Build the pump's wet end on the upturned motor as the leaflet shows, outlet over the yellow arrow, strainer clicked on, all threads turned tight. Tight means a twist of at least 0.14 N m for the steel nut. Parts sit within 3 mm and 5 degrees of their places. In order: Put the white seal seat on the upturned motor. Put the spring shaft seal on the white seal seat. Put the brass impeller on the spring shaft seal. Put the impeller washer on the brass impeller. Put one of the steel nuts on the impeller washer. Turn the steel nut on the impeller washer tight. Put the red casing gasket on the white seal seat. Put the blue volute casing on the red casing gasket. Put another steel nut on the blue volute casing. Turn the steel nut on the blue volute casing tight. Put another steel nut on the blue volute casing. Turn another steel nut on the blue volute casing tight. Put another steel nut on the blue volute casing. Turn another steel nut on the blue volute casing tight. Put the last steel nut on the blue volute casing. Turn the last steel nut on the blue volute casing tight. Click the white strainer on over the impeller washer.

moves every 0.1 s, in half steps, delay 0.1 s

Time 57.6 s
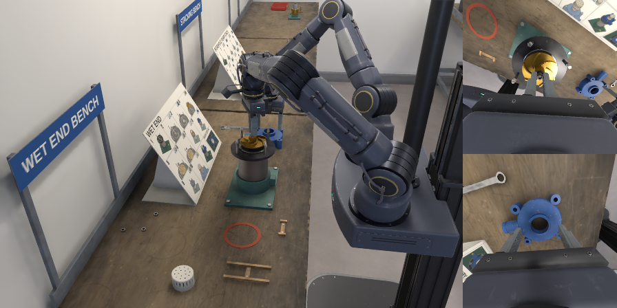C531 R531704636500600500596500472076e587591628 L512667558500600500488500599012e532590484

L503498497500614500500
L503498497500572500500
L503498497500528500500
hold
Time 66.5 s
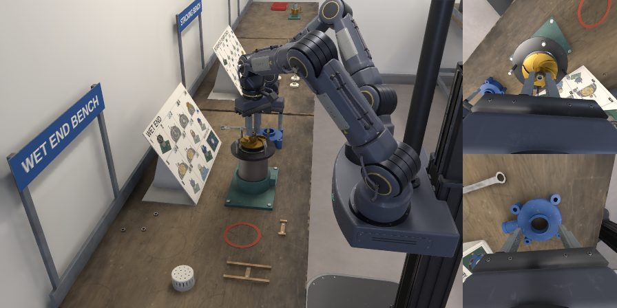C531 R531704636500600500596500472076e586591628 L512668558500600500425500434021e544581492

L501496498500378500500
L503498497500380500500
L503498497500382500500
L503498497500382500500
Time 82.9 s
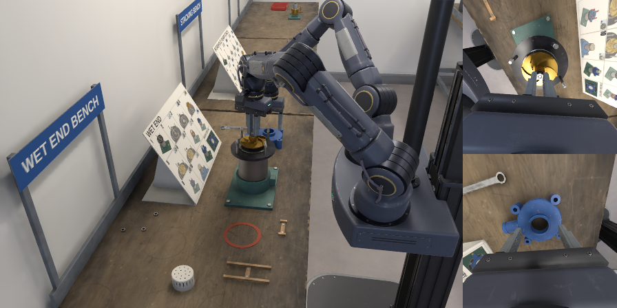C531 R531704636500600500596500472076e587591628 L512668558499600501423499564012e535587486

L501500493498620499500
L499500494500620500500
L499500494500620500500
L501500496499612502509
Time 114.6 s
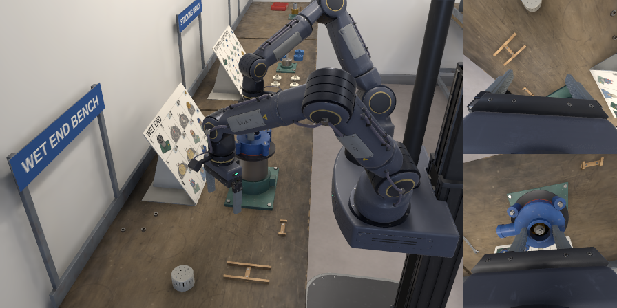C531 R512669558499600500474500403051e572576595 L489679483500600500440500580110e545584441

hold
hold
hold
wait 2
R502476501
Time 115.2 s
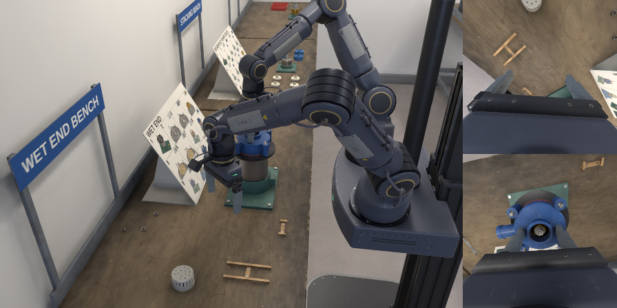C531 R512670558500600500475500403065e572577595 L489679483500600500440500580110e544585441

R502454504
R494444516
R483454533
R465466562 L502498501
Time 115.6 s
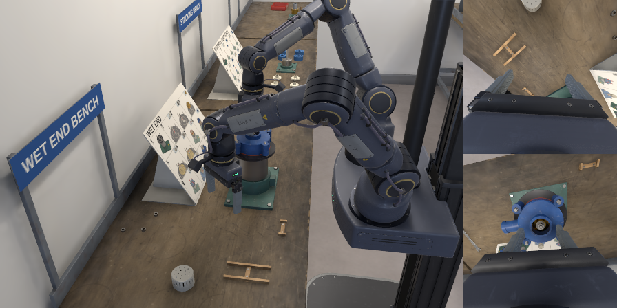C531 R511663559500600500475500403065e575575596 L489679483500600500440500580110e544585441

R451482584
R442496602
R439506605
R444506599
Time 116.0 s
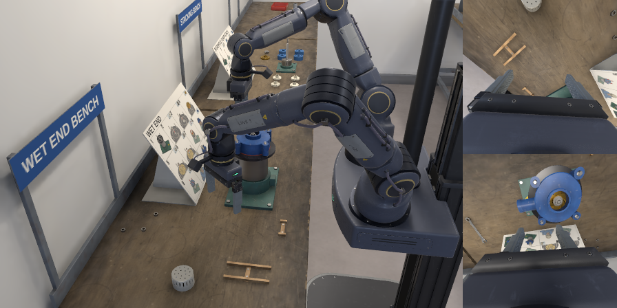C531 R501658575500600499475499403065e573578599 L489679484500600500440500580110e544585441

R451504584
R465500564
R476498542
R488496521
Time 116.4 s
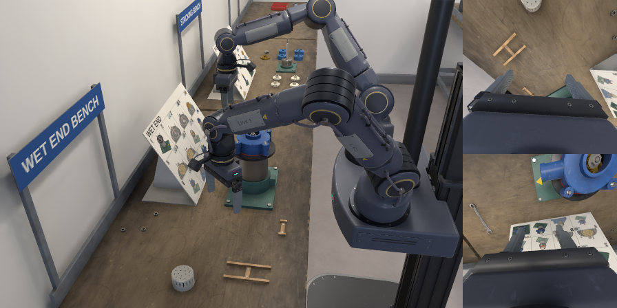C531 R491659593500600499475499403065e567583603 L489679484500600500440500580110e545585441

hold
hold
hold
hold
B501499500
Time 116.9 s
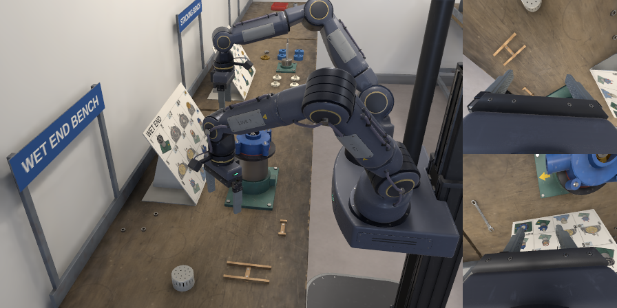C531 R489659596500600500475500403065e566584604 L489679484500600500440500580110e545585441

B507493500
B517483500
B527472499
B535464499
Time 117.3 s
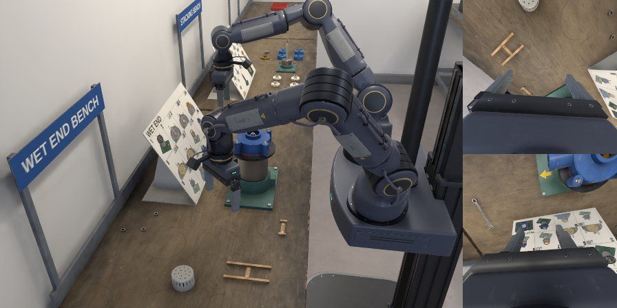C531 R487659598500600500475500403065e563584607 L487679486499600500440499580110e542585444

B537463499
B532468499
B523476499
B512487499
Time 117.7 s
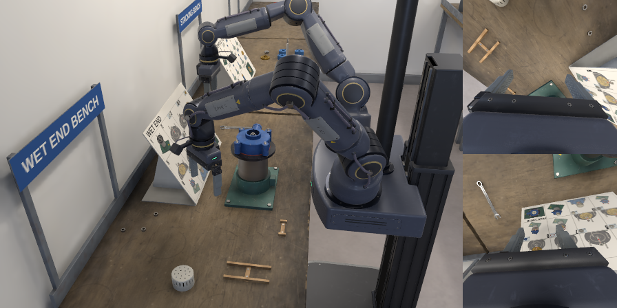C531 R475660617500600499474499403065e552584624 L474679505500600500441500581110e530585461

hold
R505496494
hold
hold
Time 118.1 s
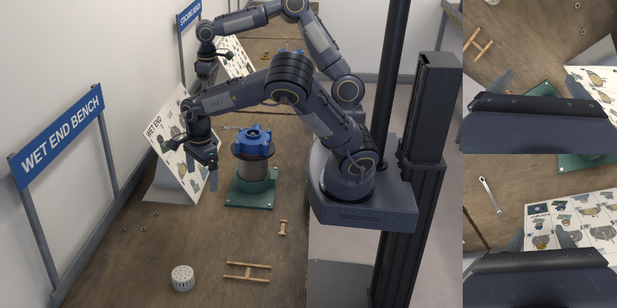C531 R474659620500600500474500403065e550584628 L473679508499600500441500581110e528584465

hold
hold
hold
R513506513500512497477
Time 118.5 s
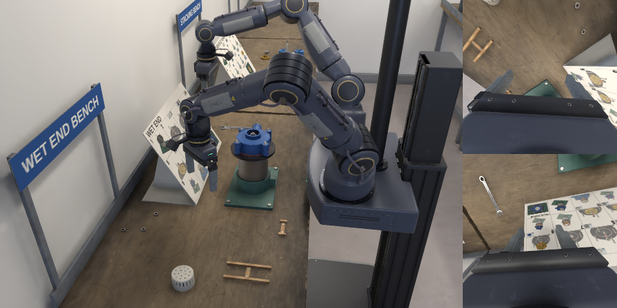C531 R473659621500600500474500403065e550584628 L472679508500600500441500581110e528585465

R524518528498526496500
R536530545498544493500
R541540557495556491500
R542554571490570490500
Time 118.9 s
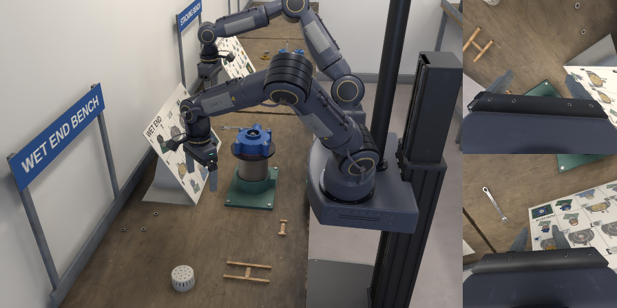C531 R477663626503600499458500409043e552584630 L472679508500600500441500581110e528585465

R540566580490578490500
R532576584488582490500
R519582581486582491500
R500586578487584494500
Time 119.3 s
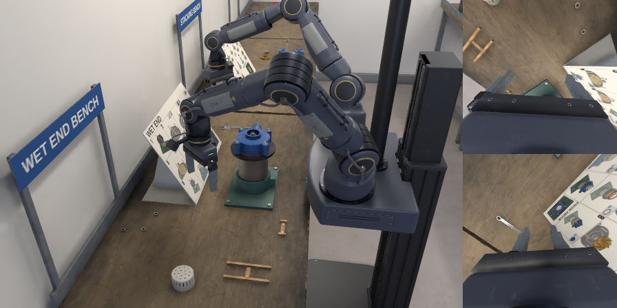C531 R485676642507599488417499445042e552588636 L472679508500600500441500581110e528585465

R486588571485582496500
R466590563484582500500
R450590555486582501500
R430582538486582504500
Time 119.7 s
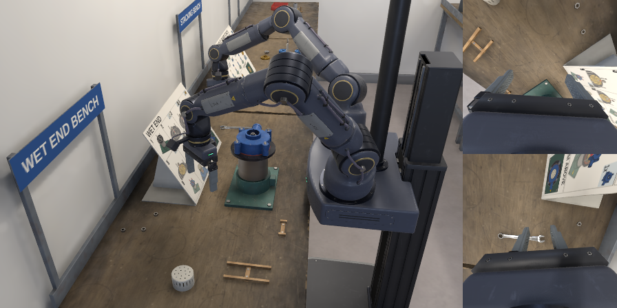C531 R482695657499597475400500502042e546601645 L472679508500600500441500581110e528585465

R415572521486578507500
R409556503488572508500e466568503
R411540489491568508500e468552495
R418524479492558509500
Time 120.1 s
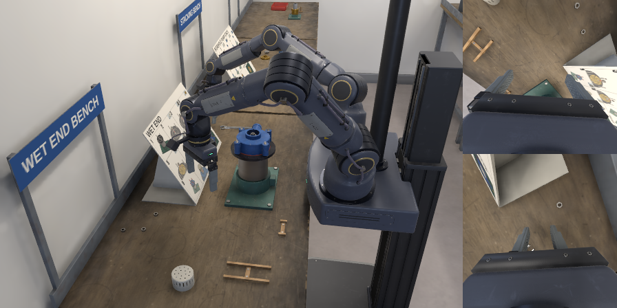C531 R465711663481594470417501556042e537618648 L472679509500600500441500581110e528585465

R431512474495546509500
R451502478498532506500
R467500483499522504500
R484498492499512504500
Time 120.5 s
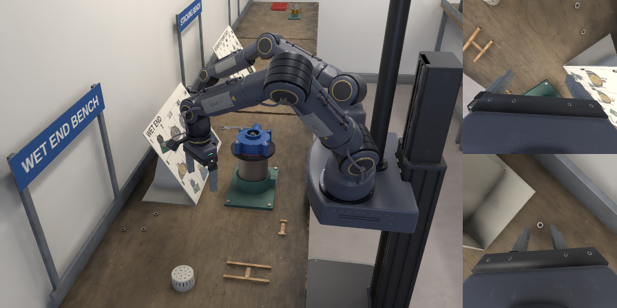C531 R451715659467591476442501581042e532622645 L472679508500600500441500581110e528585465

hold
hold
hold
hold
hold
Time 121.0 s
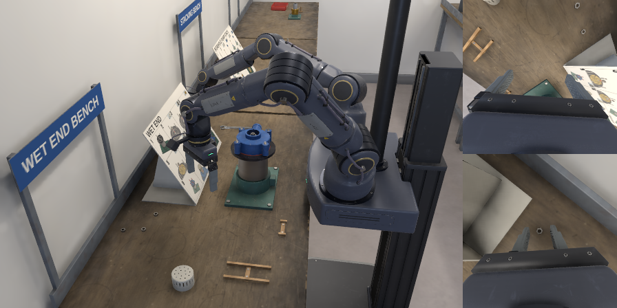C531 R449715658464591477446500584042e532622644 L472679508500600500441500581110e528585465

R503500497500492500488
R502504494500474500500
R502508494502462501500
R502510494502458501500
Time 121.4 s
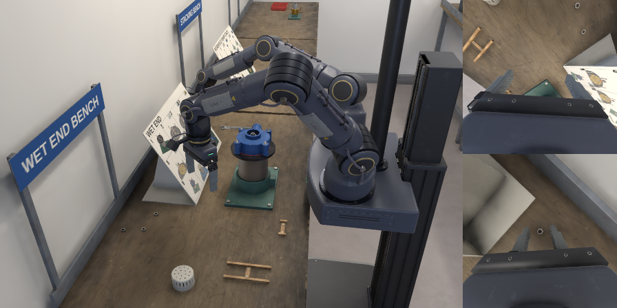C531 R449716657467591473436500577042e531624644 L472679508500600500441500581110e528585465

R501508493500458500500
R502510494500468500500
R503510497500484500500
R503510497500490500500
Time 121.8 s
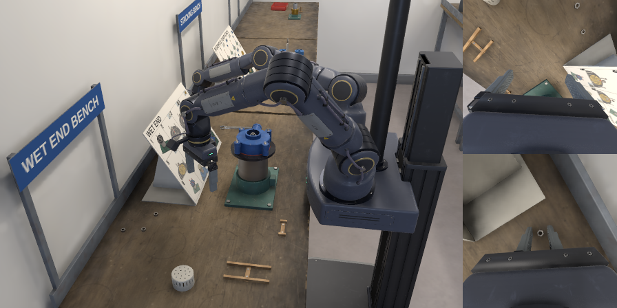C531 R449718656475591466419500558030e529634645 L472679509500600500441500581110e528585465

R501510498500492500500
hold
R503500500500498500500
hold
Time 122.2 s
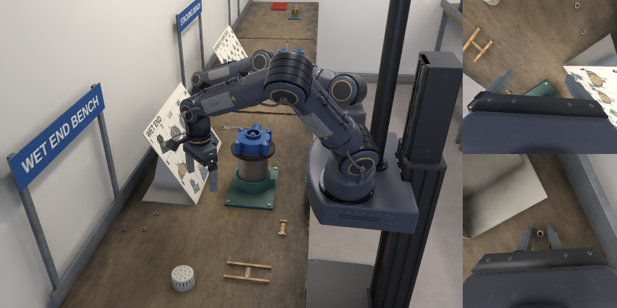C531 R448720656477591465416500555030e528638644 L472679509500600500441500581110e528585465

hold
hold
hold
R503498497
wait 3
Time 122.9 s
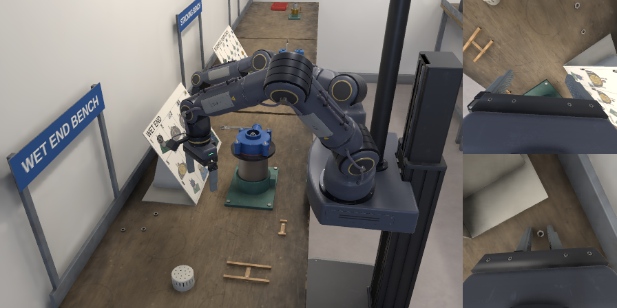C531 R449720656477591465416500554030e528638644 L472679508500600500441500581110e528585465

R501498498500500500479
hold
hold
hold
hold
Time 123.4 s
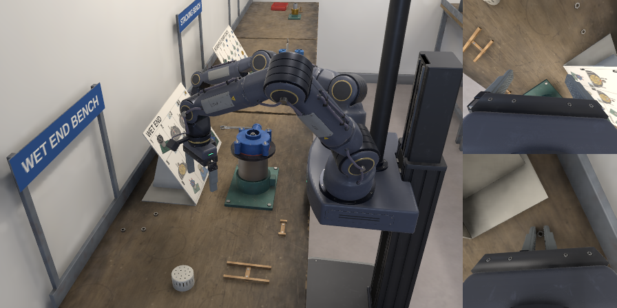C531 R448720656477591464416500554012e528638644 L472679508500600500441500581110e528585465

hold
R507490504
R520480511500500500497
R541468526
R567464542
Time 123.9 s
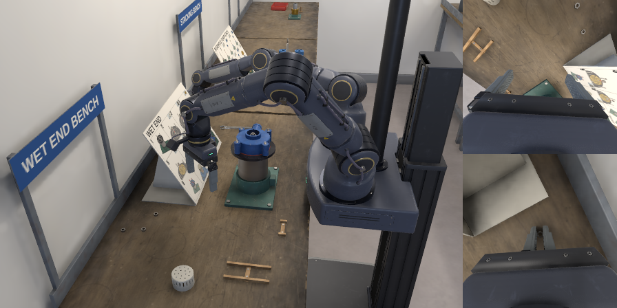C531 R450718657477591465416500554012e529636645 L472679508500600500441500581110e528585465

R590460551
R605460542
R606462520
R594472489
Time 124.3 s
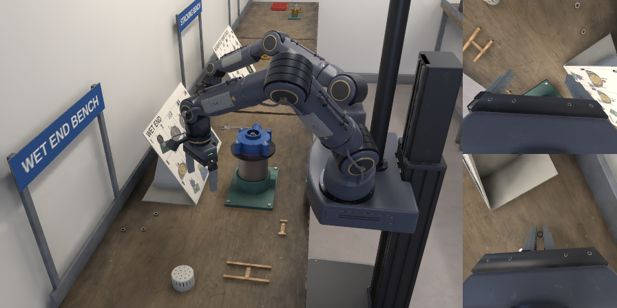C531 R467711666477591465416500554012e541620653 L472679509500600500441500581110e528585465

R578486455
R569496422
R555508398
R544516378
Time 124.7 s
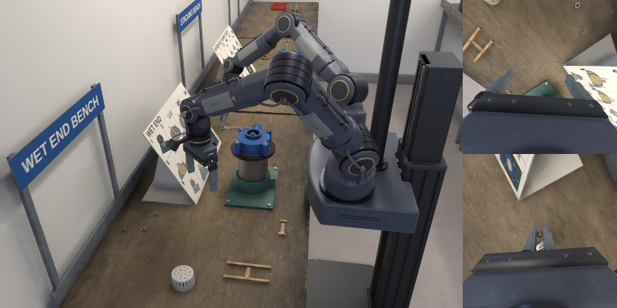C531 R484708659477591465416500555012e552604653 L472679509500600500441500581110e528585465

R529522374
R520526374
R515526391500500500500
R511524408e477502484
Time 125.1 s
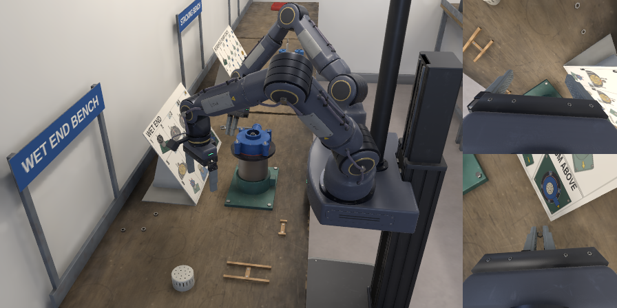C531 R491712633477591465416500554012e552597647 L472679508500600500441500581110e528585465

R507520435
R503518461
R502518481
R502516494
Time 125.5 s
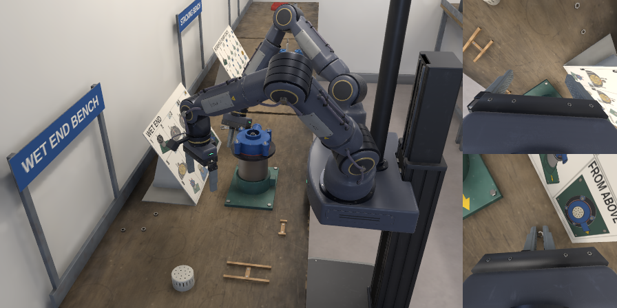C531 R492717619477591465416500554012e548598644 L472679508500600500441500581110e528585465

R501512498500500500518
R501506498
hold
hold
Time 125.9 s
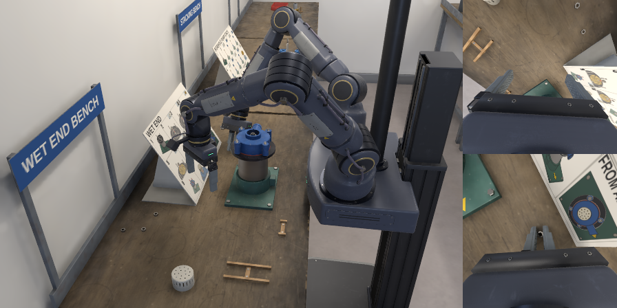C531 R492720618477591465416500554012e546600644 L472679508500600500441500581110e528585465

hold
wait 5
R502500501
hold
hold
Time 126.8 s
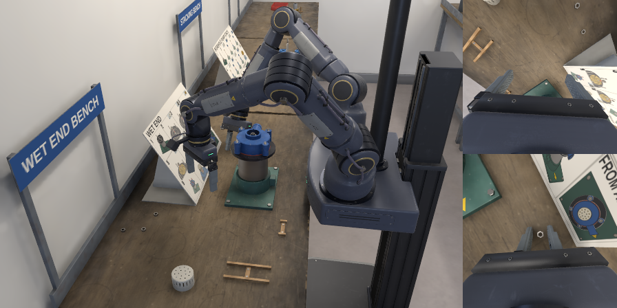C531 R492720618477591465416500554030e546600644 L472679508500600500441500581110e528585465

hold
R503482500501496498512 L498500480500496500500
R503470500505490497500 L495498462500490500500
R504472501515474494500 L491498438500486500500
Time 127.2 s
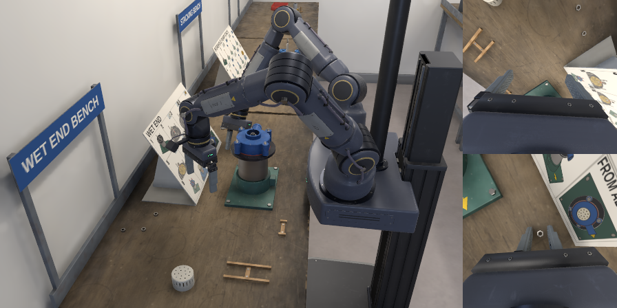C531 R492718618478591465415500553030e547599644 L472679506500600500439500579110e528585465

R507484501525456489500 L489498429500484500500
R506488502533444488500 L487500427500482500500
R505490504537440489500 L491498438500484500500
R503498505535442492500 L494498454500488500500
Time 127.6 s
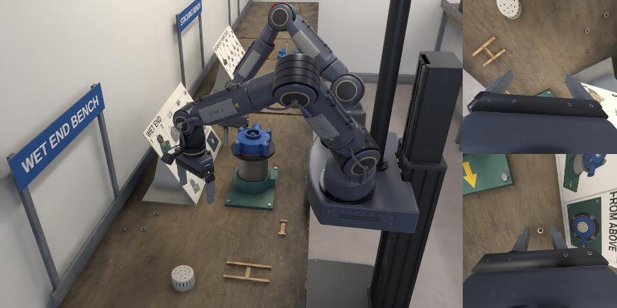C531 R493715618494597478403499523042e542594633 L469679492500600500430500572110e531584461

R503506505531450497500 L495498468500492500500
R501508506523462501500 L498498483
R500504503517474501500e489500475 L502498494
R502502501510486500500
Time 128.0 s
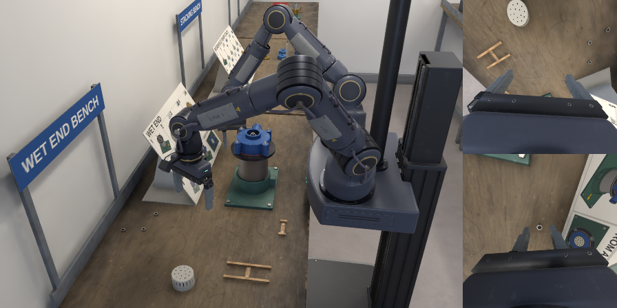C531 R493716619500600497401500489042e537592621 L468679486500600500427500568110e533584459

hold
hold
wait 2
L502498501
L502498504
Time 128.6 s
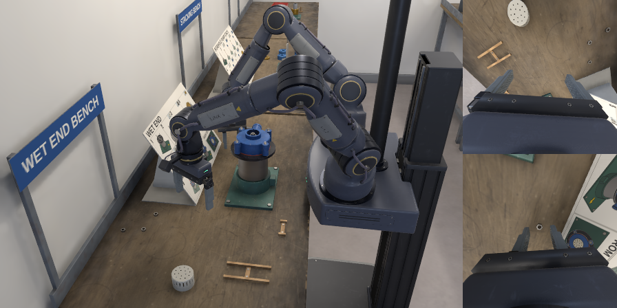C531 R493716619500600501401500485042e537592620 L468679486500600500427500568110e533584459

hold
L502500501
hold
hold
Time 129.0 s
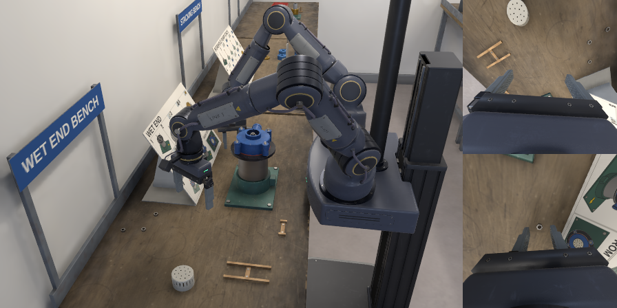C531 R493716619500600501401500485042e537592620 L468679487500600500427500568110e533584459

R502498501500482500500
R502498501500464500500
R503500503500444500500
R503500500500428500500
